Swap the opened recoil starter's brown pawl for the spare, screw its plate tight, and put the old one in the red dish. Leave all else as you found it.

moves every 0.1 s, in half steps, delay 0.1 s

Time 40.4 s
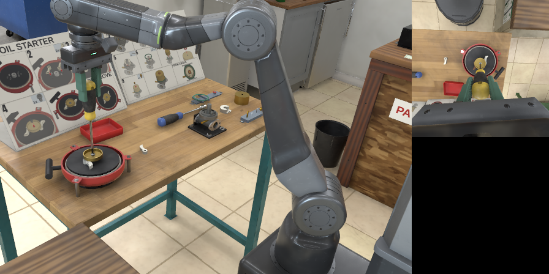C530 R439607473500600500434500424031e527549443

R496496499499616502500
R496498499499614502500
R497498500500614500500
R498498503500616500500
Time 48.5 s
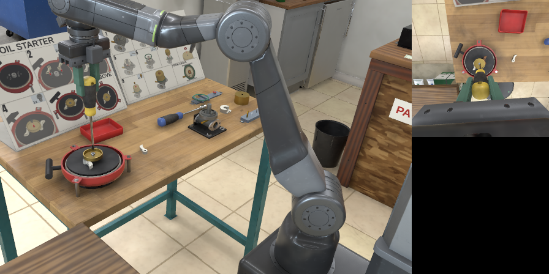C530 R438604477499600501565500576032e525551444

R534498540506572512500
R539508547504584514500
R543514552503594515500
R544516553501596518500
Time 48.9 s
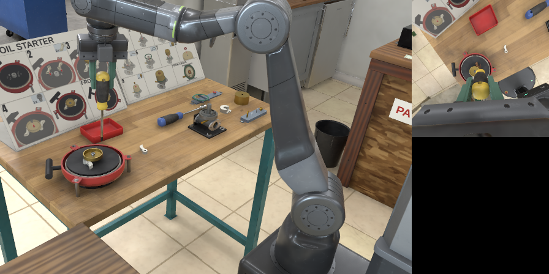C530 R445605486492599507595506529032e534546445

R546518552501596521500
R546520552500596523500
R544522553496596525500
R544522553493596528500
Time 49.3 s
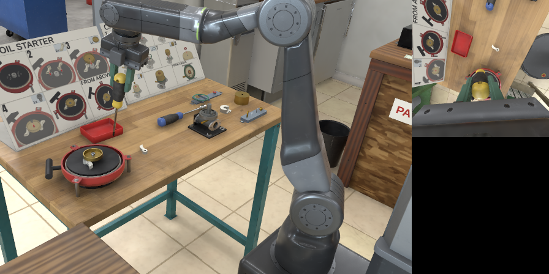C530 R454610498484597515589521460032e544542446

R544522553492594529500
R546522552489594530500
R546522552488592531500
R546524552485592534500
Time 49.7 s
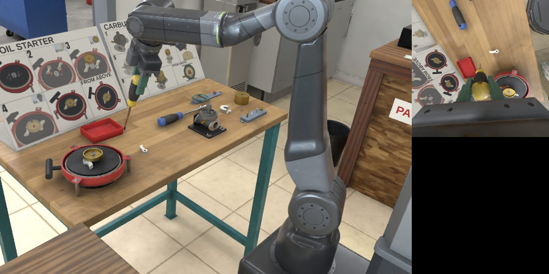C530 R463615509476594522536530412032e552540446

R544526551484590536500
R542528549483586535500
R539528547483582535500
R536532544483574535500
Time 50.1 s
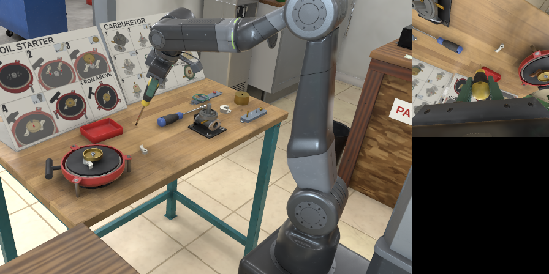C530 R472621520469590529468519407032e557539447

R532538536483562530500
R529546518483542512500
R528552497479522494500
R537556476472510475500
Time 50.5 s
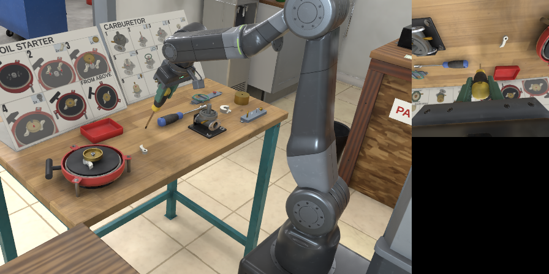C530 R479630526468589531433501426032e558539449

R548558459463504463508
R548564456471500469500
R542568460487498484500
R537572463
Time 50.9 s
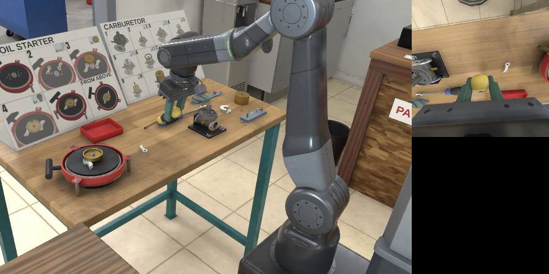C530 R488643519486598513430500428032e552541453

R531570471
R521564481498500499500
R514556486
R510548490
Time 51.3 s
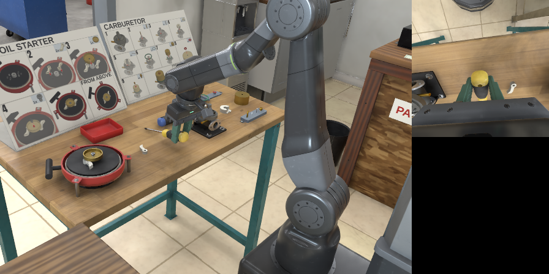C530 R493658514487598512431500428032e550541454

R509540492500500500516
R505524497
hold
hold
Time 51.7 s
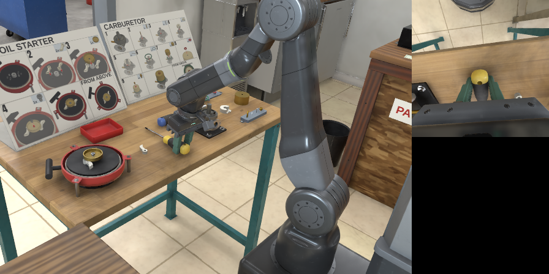C530 R494665513487598512431500428032e547543456

hold
R501498498
hold
hold
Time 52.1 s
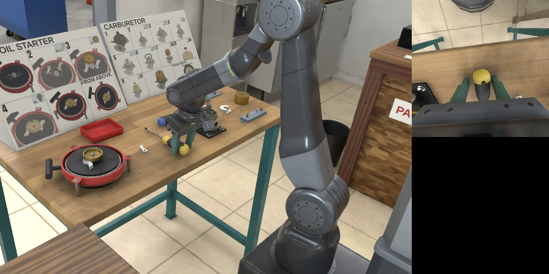C530 R494665513487598512431500428048e547543456

hold
hold
hold
R498500499
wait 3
R501480498
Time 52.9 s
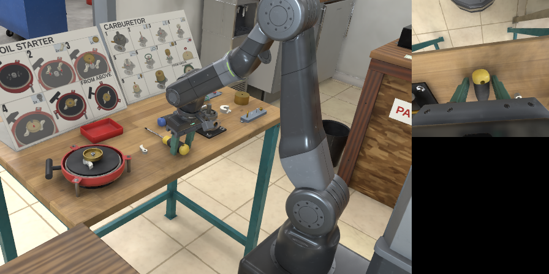C530 R494665513487598512431500428048e547543456

R501460498
R498438496500498500500
R492426494499496502500
R475414483501492506500
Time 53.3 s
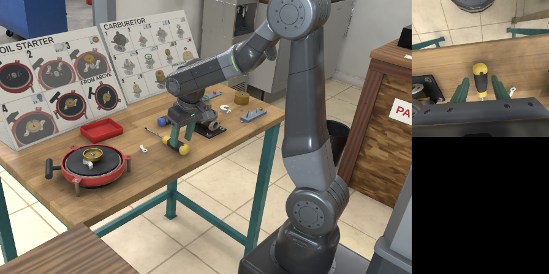C530 R494655512487598512431500427048e551541453

R460414470502488507516
R441430458502482510500
R425452450503476512500
R414472444503474515500
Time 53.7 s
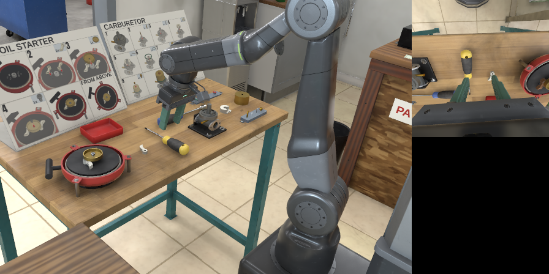C530 R483639505480597512440497420049e558539447

R411488442505472517500
R412500440506472518500
R411506439506474518500
R409506440507474516500
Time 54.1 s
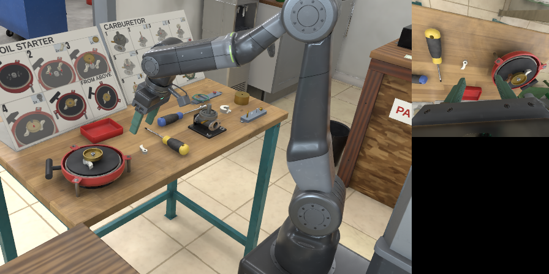C530 R464637493467594510457495410064e555539444

R409508440509474517500
R414508441511474519500
R418508445509476517500
R434504455507480513500
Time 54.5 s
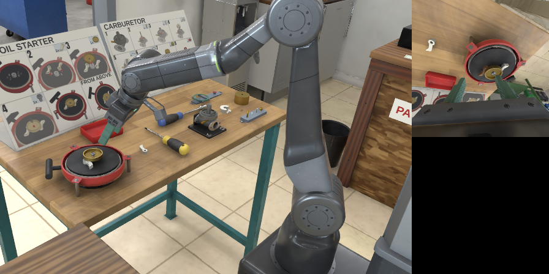C530 R445639480454588509476497403064e547541442

R452504467507486511500
R477502484
R494500495500498503500
hold
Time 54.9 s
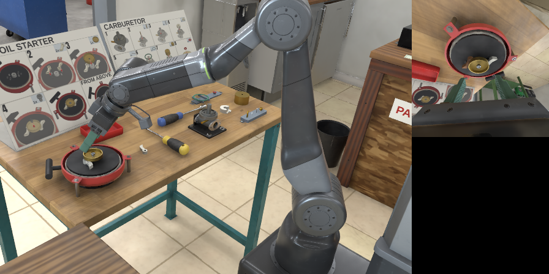C530 R436639474448585509484500401064e542543441

hold
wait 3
R503498502
hold
hold
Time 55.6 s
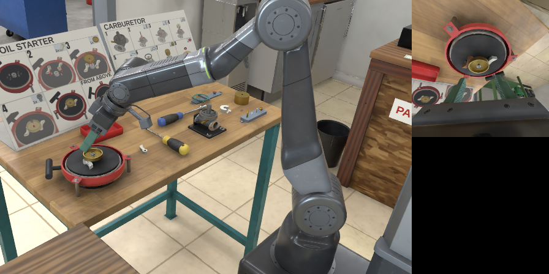C530 R436639474448585508484500401064e542543441

hold
R504518501500500500494
R506536499
R506542499
R503534500
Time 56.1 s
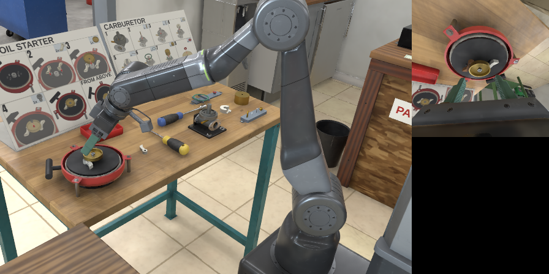C530 R437643475448585508484500401064e540543441

R503520500
hold
hold
R503498500502500501460
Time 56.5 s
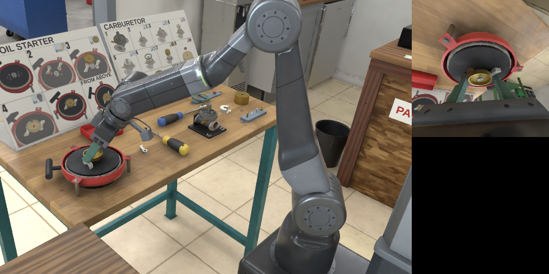C530 R437648474448585508484500401058e537544442

R502498501502500501460
R502498501500500500490
R502498501500500500490
R503498500500500500490
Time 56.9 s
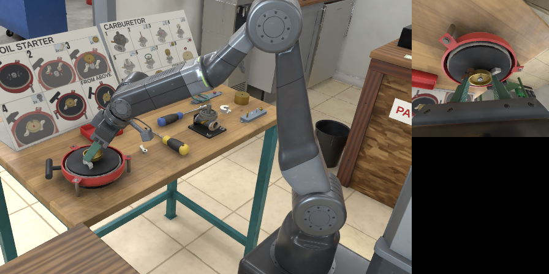C530 R437648475448585509484500401048e538544442

hold
hold
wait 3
R503484500
R506470502
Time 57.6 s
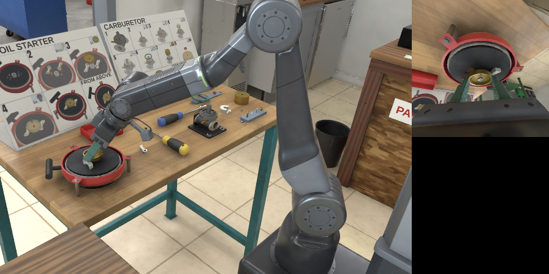C530 R437648475448585509484500401048e538544442

R525462507500502500500
R550464517500506500500
R578472527500510500500
R595484532500512500500
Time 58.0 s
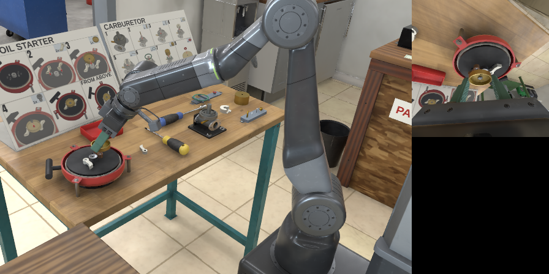C530 R444641477448585510481500402048e545542441

R602496536500514500500
R601506534498514499500
R586518530500512500500
R567528522500508500500
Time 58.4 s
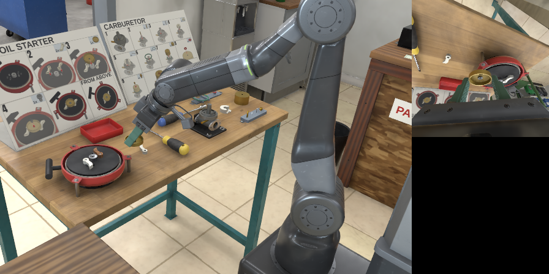C530 R465641484449585514472499404048e560538440

R543530514501506498500
R527528508
R518526507500502500500
R513526506500502500500
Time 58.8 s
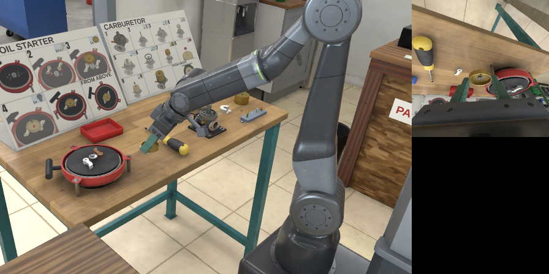C530 R473647487450585517468500405048e563537440

R512528504
R509528502500502500500
R506528502
R506530502
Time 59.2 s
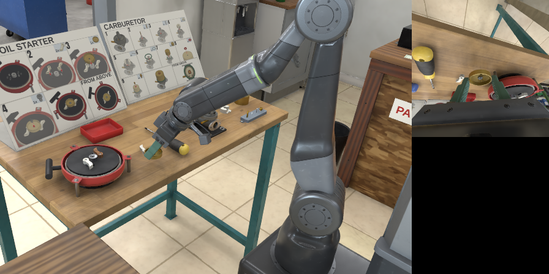C530 R475653488450585517467500406048e560538441

R504530501
R503528500
R503528500
R503526500500500500514
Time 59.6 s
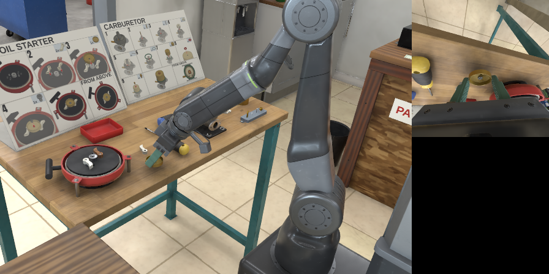C530 R476660488450585517467500406048e555539443

R500516500
R500504500
hold
hold
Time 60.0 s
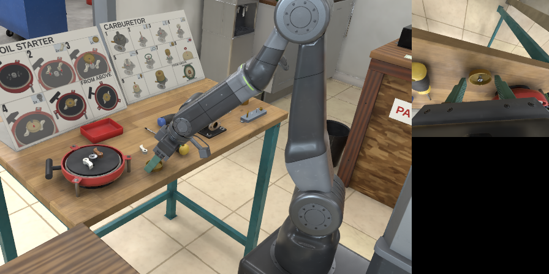C530 R476662488450585517467500406062e551540444

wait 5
R501500498
hold
hold
hold
R500486500
R500470500
R498448499500502500500
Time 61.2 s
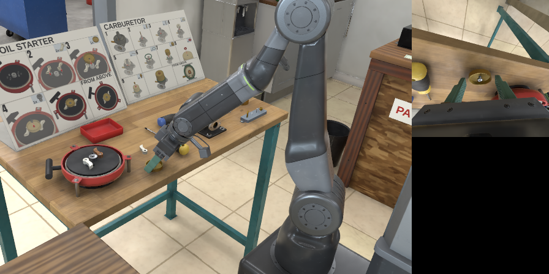C530 R476662488450585517467500406062e552540444

R496434499500504500460
R483420499498512499500
R464414497498520496500
R440430495498534496500
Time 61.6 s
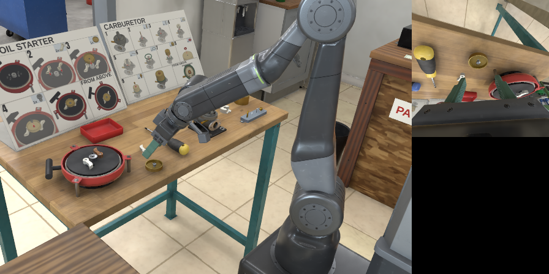C530 R474648488451585519463500407062e562537440

R420456495498548496500
R405486493500556497500
R404506492502558501500
R407514492505556504500
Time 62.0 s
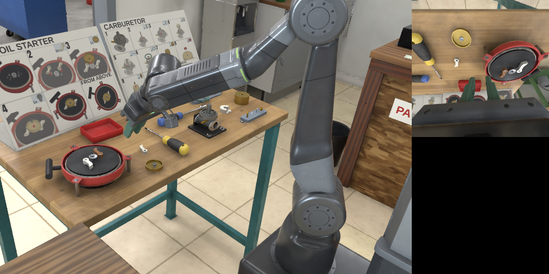C530 R458638487463587532435500424022e553539440

R411512493506554505500
R428510494505544507500
R450508496505530507500
R476502498503516505500
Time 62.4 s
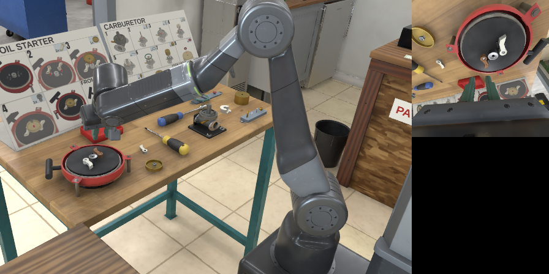C530 R439641485476585547411501454022e532547439

hold
hold
hold
R503498500
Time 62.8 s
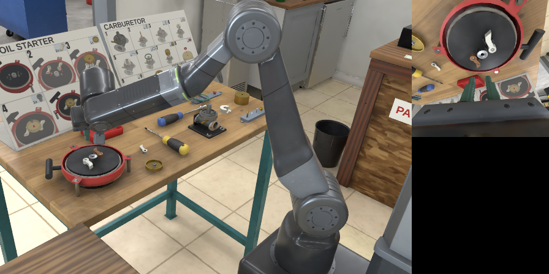C530 R436641485478584550408500460022e528549438

hold
hold
R504496501
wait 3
R504520501501500498500
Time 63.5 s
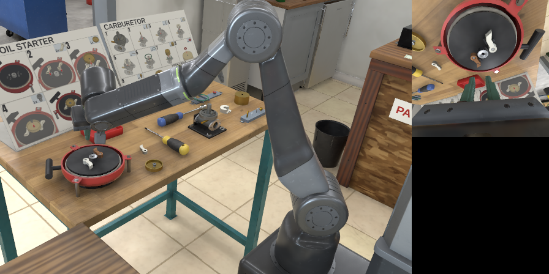C530 R436641485478584550408499460022e528549438

R504538501
R503544500
R504536501
R504520501
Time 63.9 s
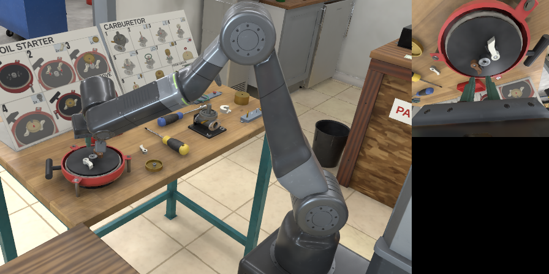C530 R437647485479584550408501460022e525550438

hold
hold
R503498500500500500478
hold
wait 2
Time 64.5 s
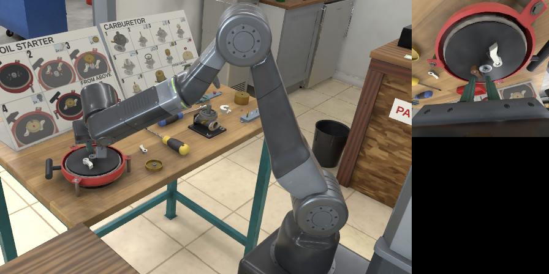C530 R437650485479584550408501460022e524551438

hold
hold
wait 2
R502486501
R503472505500498500500
